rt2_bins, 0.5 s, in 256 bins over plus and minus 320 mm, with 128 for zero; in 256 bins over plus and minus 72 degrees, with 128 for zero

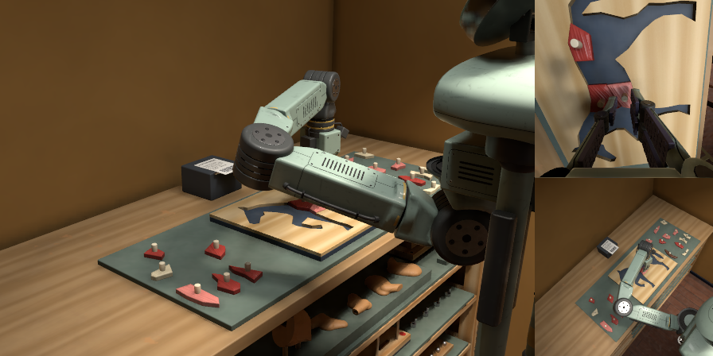R 646 -170 77, 0 0 -100, -98 17 0, 21. Base. Camera -169 979 617, 61 -72 -34, -76 -65 0

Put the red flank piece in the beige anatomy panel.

0 132 156 132 128 128 118 200 128 128 128
